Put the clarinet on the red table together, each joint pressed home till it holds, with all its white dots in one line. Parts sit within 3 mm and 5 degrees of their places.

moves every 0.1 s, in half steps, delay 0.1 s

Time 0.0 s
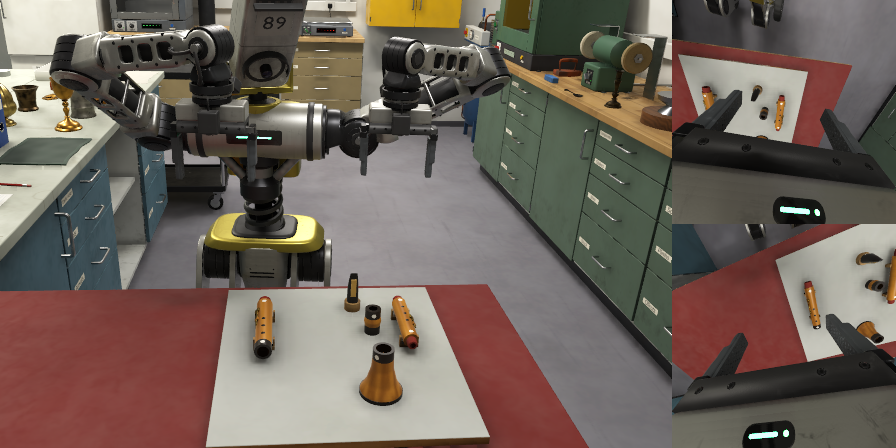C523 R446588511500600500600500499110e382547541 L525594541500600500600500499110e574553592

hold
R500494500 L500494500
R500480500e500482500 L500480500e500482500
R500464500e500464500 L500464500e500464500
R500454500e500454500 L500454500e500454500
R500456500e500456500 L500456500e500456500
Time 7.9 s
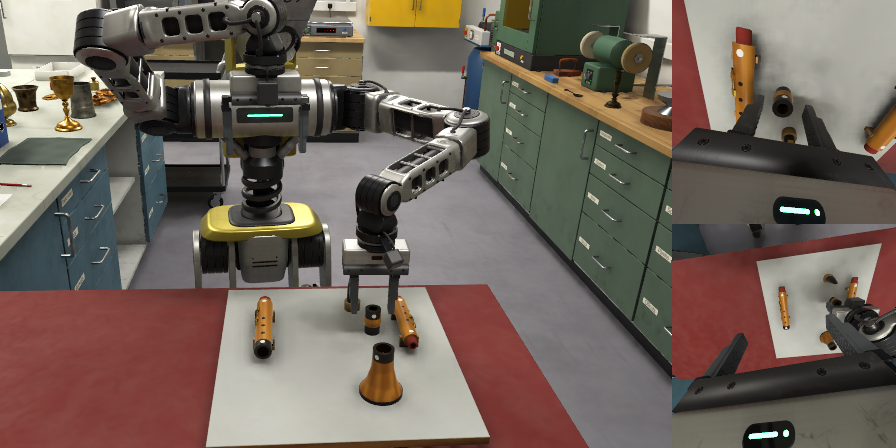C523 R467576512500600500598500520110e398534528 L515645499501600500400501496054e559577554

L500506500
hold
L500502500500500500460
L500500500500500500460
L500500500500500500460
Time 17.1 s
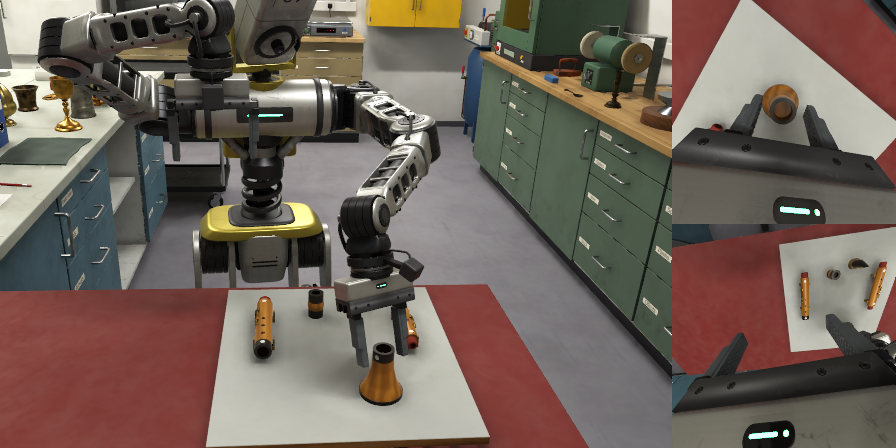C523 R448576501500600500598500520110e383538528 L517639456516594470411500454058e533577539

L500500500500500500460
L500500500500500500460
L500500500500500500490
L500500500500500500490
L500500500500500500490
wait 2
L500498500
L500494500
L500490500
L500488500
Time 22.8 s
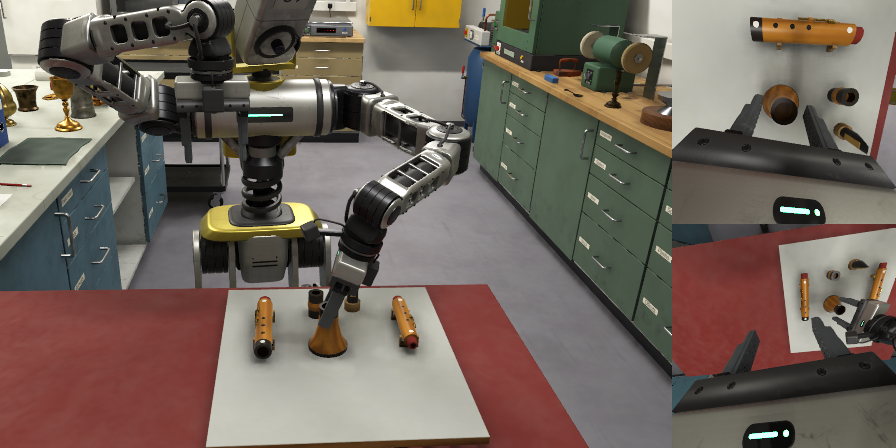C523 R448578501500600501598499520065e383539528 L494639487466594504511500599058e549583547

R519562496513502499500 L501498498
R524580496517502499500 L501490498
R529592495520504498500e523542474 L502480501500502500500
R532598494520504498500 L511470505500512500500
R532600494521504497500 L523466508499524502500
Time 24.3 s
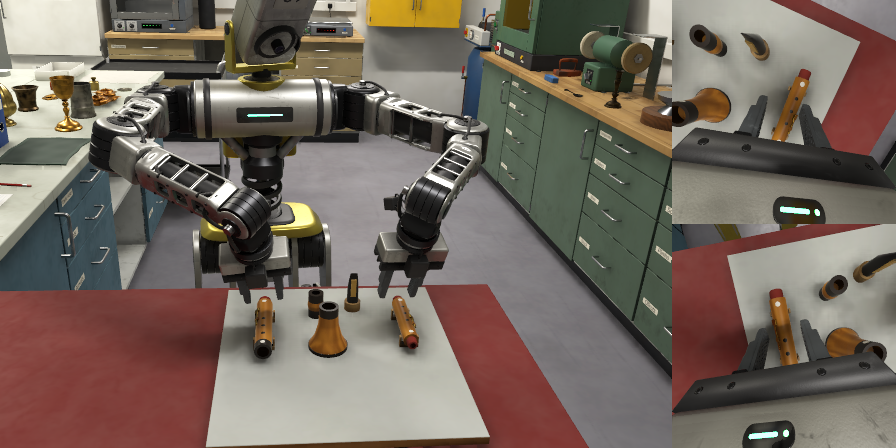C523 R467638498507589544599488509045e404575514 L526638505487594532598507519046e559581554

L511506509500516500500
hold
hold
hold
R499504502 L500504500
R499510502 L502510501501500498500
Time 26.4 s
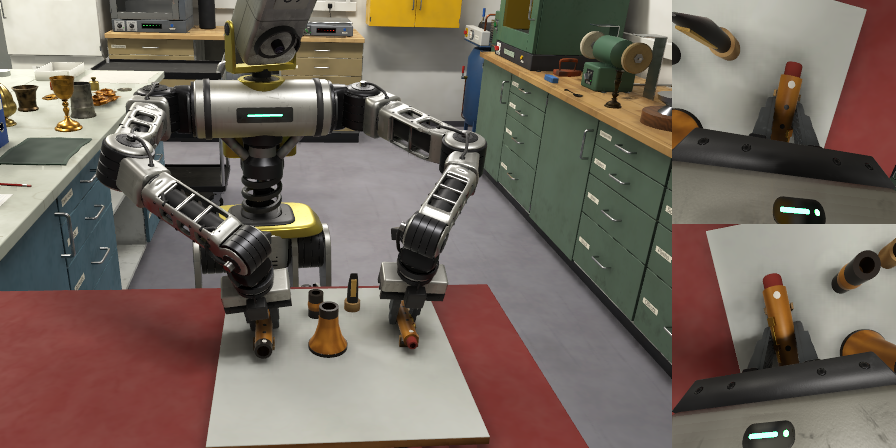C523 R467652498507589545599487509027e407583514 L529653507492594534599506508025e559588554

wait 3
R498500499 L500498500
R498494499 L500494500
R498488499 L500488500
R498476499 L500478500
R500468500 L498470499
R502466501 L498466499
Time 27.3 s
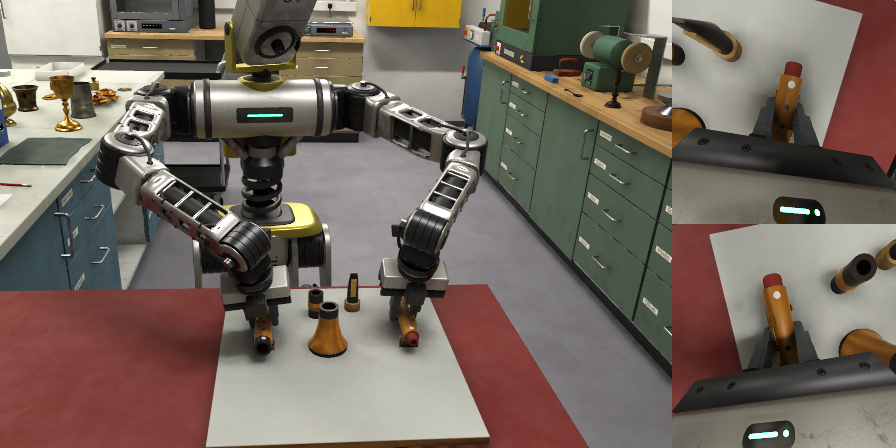C523 R467650498507589545599488509027e406582514 L529651507492594534599506509025e559587555

R499468502 L500466500
R500474500 L500474500
R500482500 L500482500
R502492501 L500492500
hold
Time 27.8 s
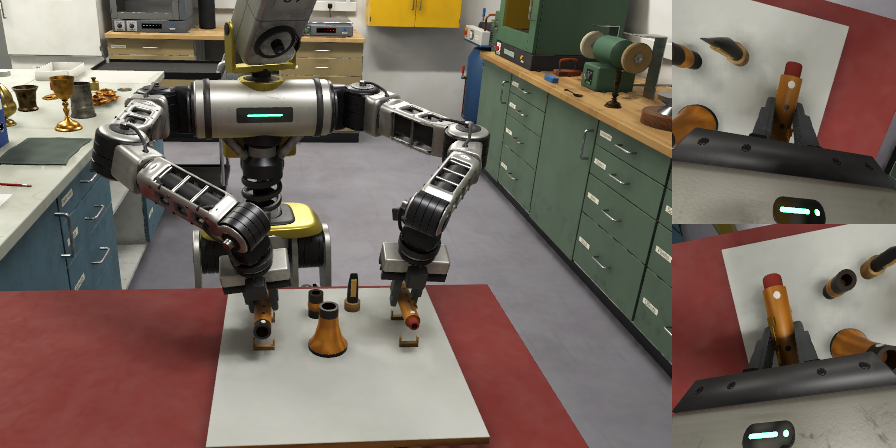C523 R467643498507589545599488509027e405578514 L529643507492594534599506508025e560584555

R500500500
hold
R500500500
R504496498494500498500
R508492498488498497500
R513486494477496495500
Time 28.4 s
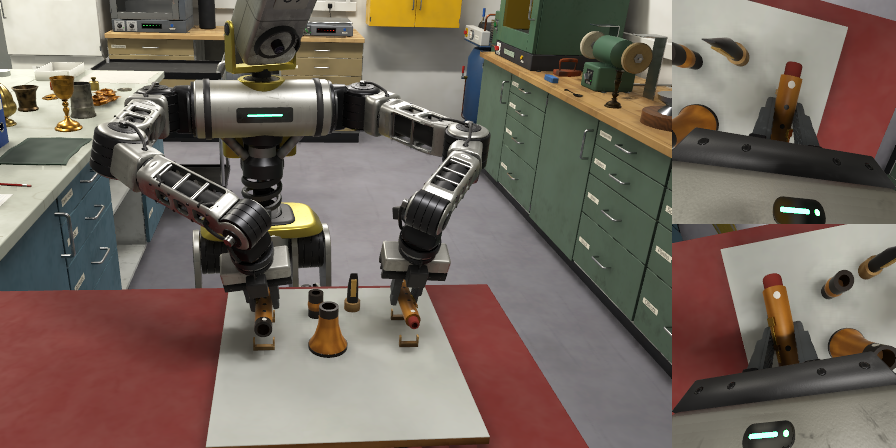C523 R467642498508590542599487510027e405578514 L529643507491594534599506509025e560584555

R520482491467496493500
R526476488457494489500e476452504
R532470487449492487500
R533466485446492487500
R532466487446492487500
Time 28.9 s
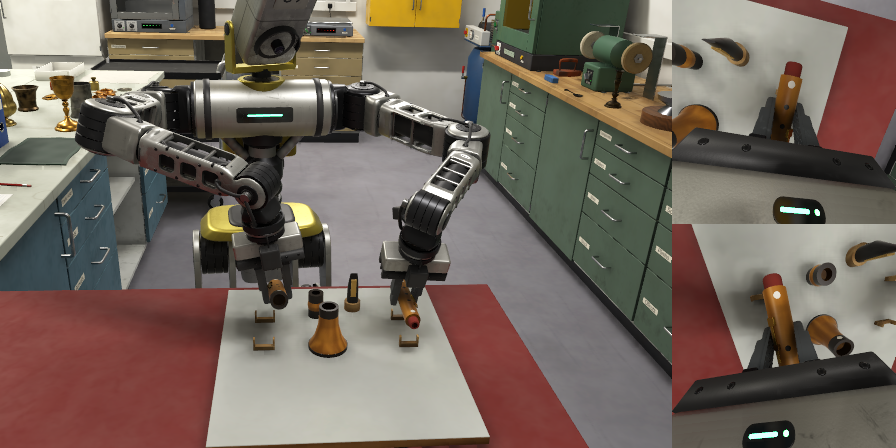C523 R474636495514599507597484521027e400568514 L529643507491594534599506508025e560584555

R534464488448492486500
R534462488448492486500e501450513
R535460486448492486500
R535460486446492487500
R534460488446492487500
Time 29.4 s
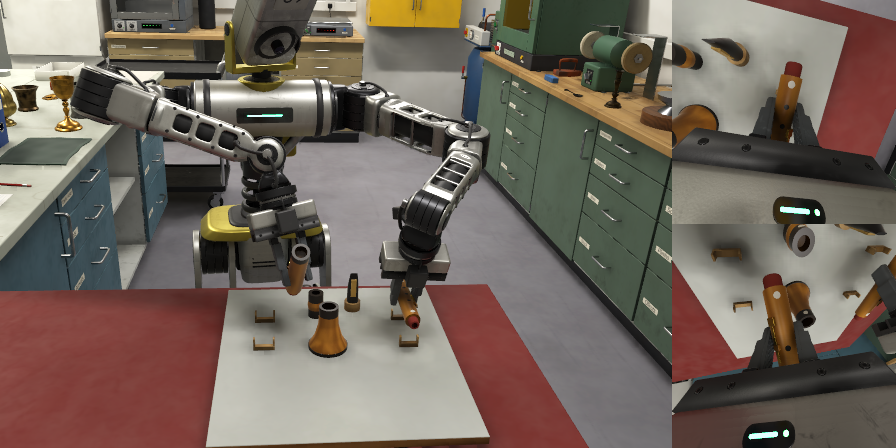C523 R483626492527588462593486535027e399555517 L529643507492594534599506508025e560584555

R534458488446492487500
R532458490449492487500
R534458488449492487500e529498502
R533470485455494488500e529502499
R530482483465494492500
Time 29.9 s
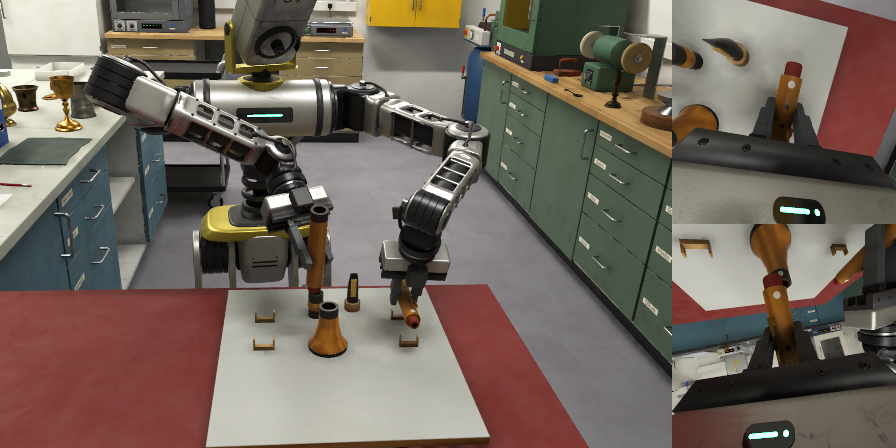C523 R492616489540558429588496547027e405551519 L529643507492594534599506508025e560584555

R524496480477496495500
R517506480486498496500
R511510483
R506510490
R503506495
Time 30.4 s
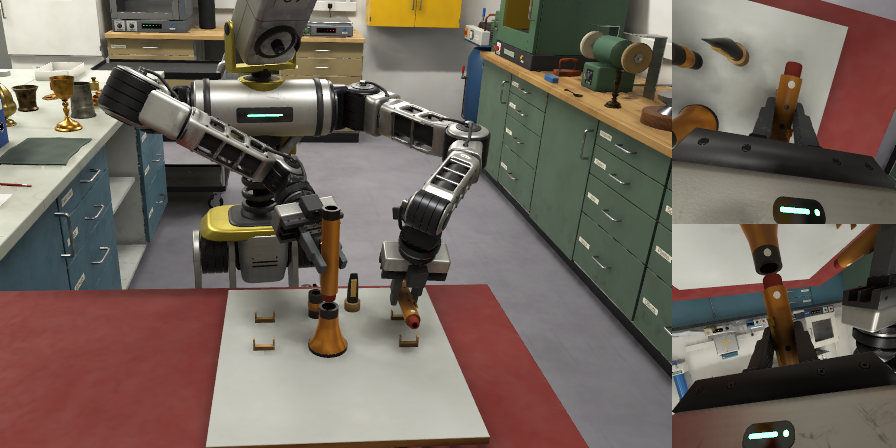C523 R497616484544545422587500549027e411556518 L529643507492594534599506508025e560584555

hold
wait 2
R499502502
R499504502
R498508499
R498510499
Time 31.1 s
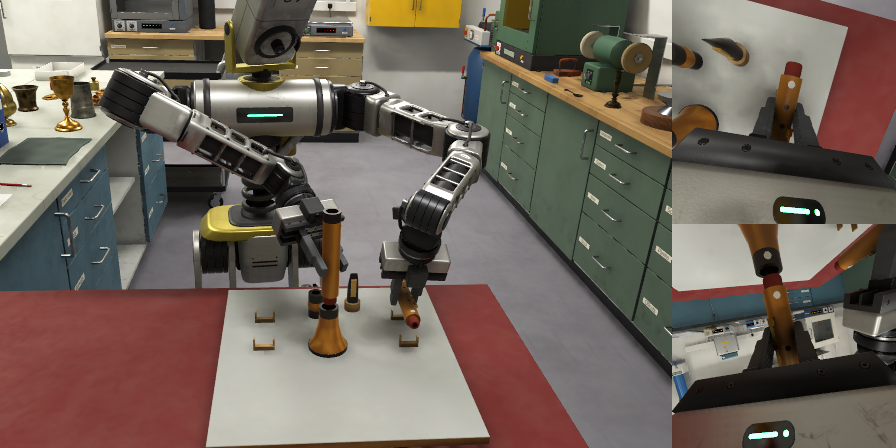C523 R497617484544545422587500549027e411557517 L529643507492594534599506508025e560584555

R498512499
R498514499
R500516500e506506499
R499520502e506508499
R500526500e507516497
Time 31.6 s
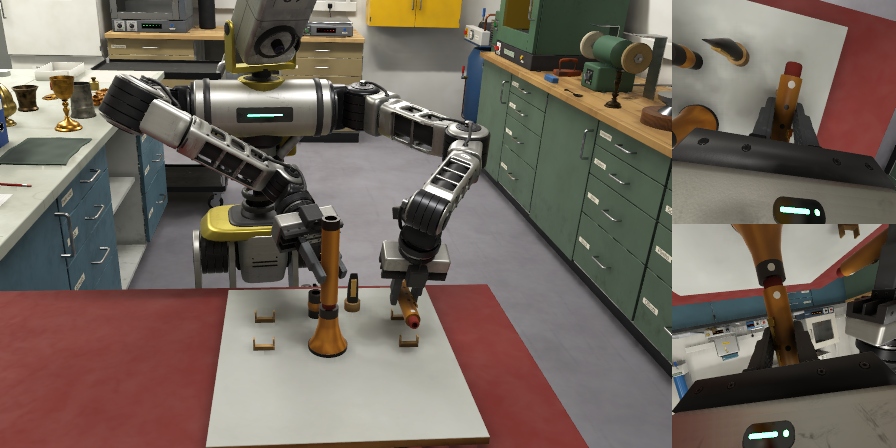C523 R497620484544545422587499549027e411559517 L529643507492594534599506508025e560584555

R500530500e505518496
R500530500e507516497
R500532500
R499526502
R499526502506500502500
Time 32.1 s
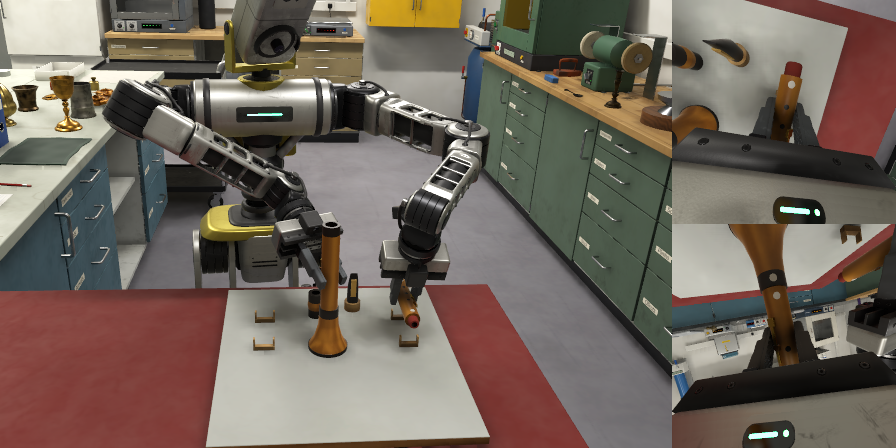C523 R497622484544543421587500549028e412561516 L529643507492594534599506508025e560584555

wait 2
R499522502
R500516500
R499508502
R499500502
R500494500
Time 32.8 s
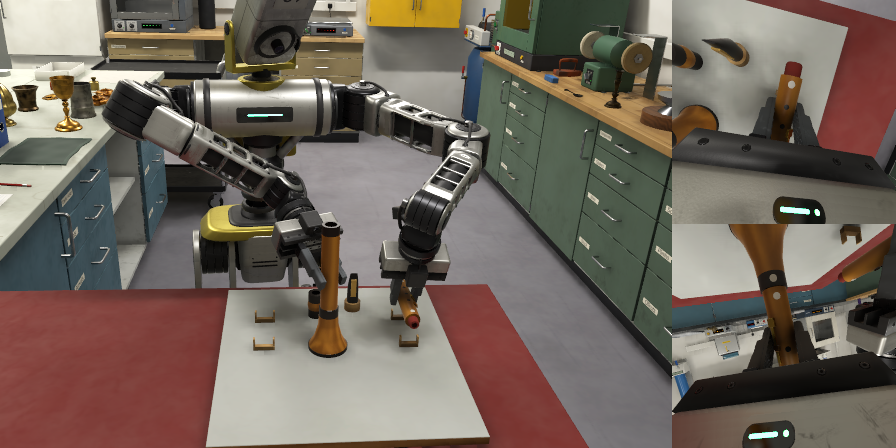C523 R497622484544543421587500549027e412561516 L529643507492594534599506508025e560584555

R500492500
R498492499
hold
R500498500
hold
hold
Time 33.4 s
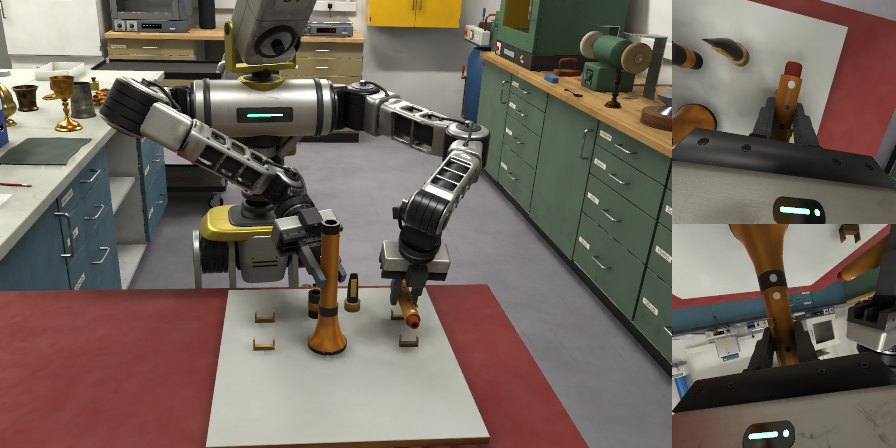C523 R497621484544545422587499549027e411560517 L529643507492594534599506508025e560584555

R500502500
R500504500
R500508500
R500508500
hold
R500502500500500500526
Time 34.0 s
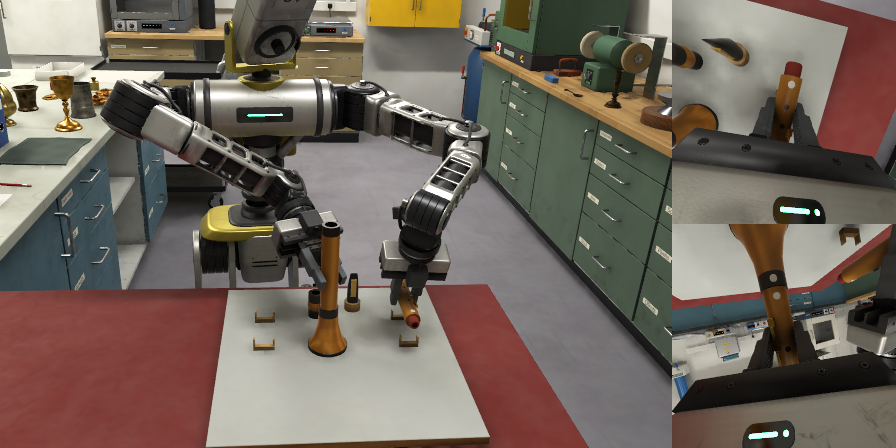C523 R497622484544545422587499549027e412561516 L529643507492594534599506509025e560584555

hold
R500502500
hold
hold
hold
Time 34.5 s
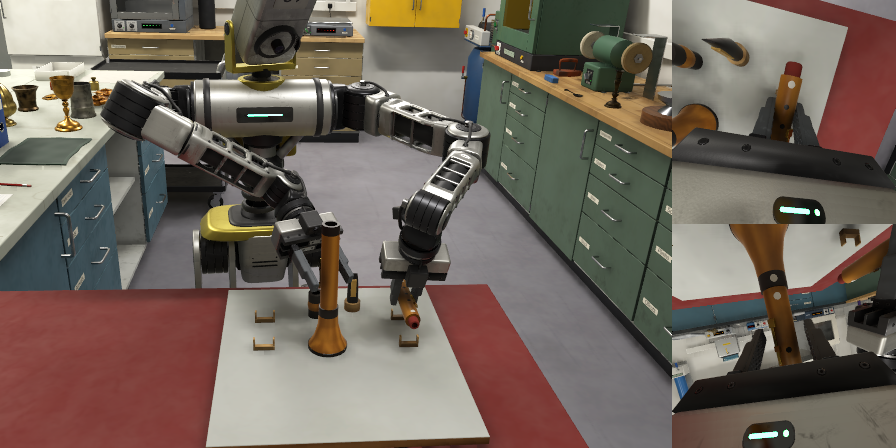C523 R497623484544545422587499549053e412561516 L529643507492594534599506508025e560584555

R499500502
R495500508e499492502
R490500520e501490503
R486502536503502502500
R486504555506504502500
R496512573513508506500e527498505
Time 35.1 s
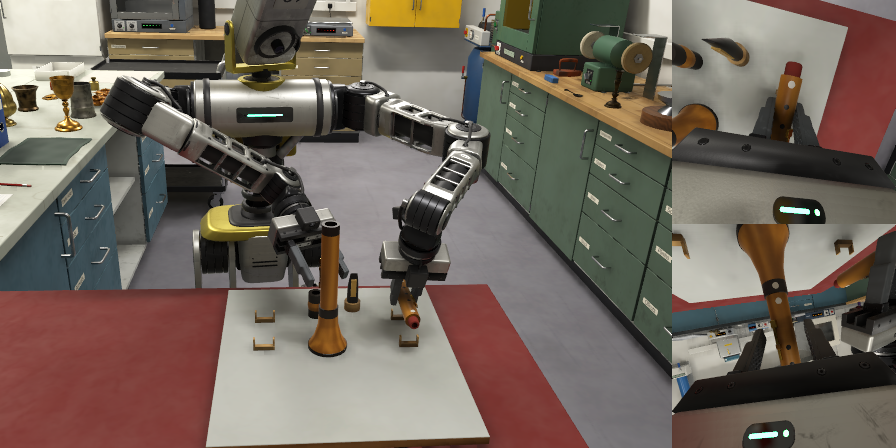C523 R495623490543546422588499548053e412559517 L529643507492594534599506508025e560584555

R509522586520512510500e553502510
R527528593527518513500e573510515
R539534596532522513492e584522520
R541534588532522513500e582526524
R536528577529518511500e568524524
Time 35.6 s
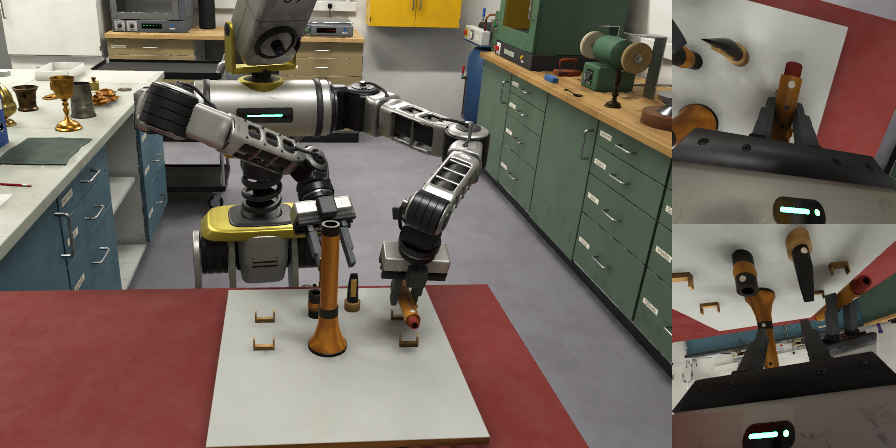C523 R500630513526566430594499534045e426562520 L529643507492594534599506508025e560584555

R524520555521512508500
R516512534513508506500
R508506514
hold
hold
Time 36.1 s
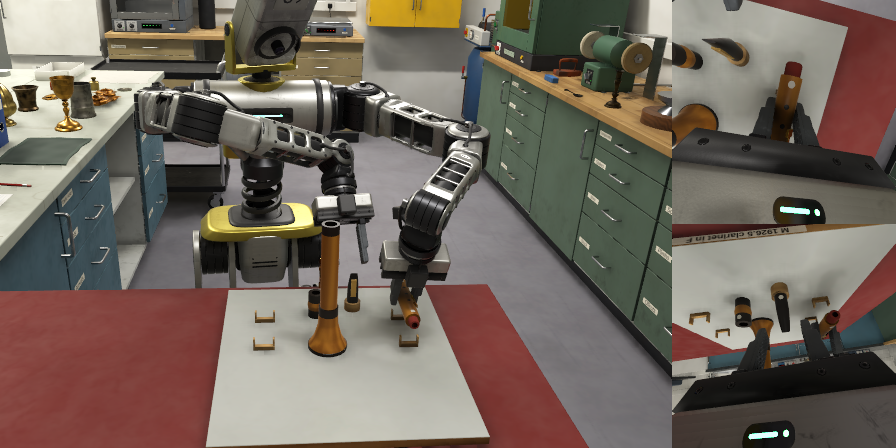C523 R505634524516576438597500526045e437566524 L529643507491594534599506508025e560584555

hold
hold
R501504498
R503512495
R504522490
R504530486
